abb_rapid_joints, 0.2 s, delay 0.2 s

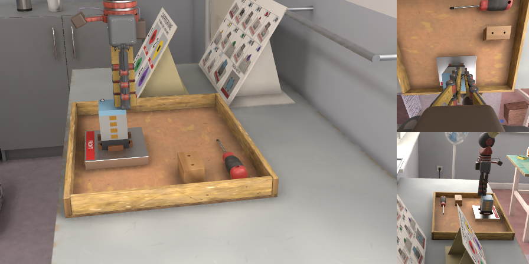R joints -19 20 40 93 0 26 10, 521 167 135, 0 0 -100, 14 -99 0, 7. Torso joints 352. Base. Camera 616 -842 494, 5 92 -40, 100 -5 0
MoveAbsJ [-18.6,20.0,40.5,93.1,0.3,26.2,10.3], vmax, fine, tool0;
g_MoveTo 7.2;
Set_torso [352.3];
Set_base [0.0,0.0,0.0];

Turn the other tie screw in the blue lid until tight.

MoveAbsJ [-18.2,19.7,40.7,93.7,0.3,25.7,66.4], vmax, fine, tool0;
g_MoveTo 0.0;
Set_base [0.1,0.2,0.0];
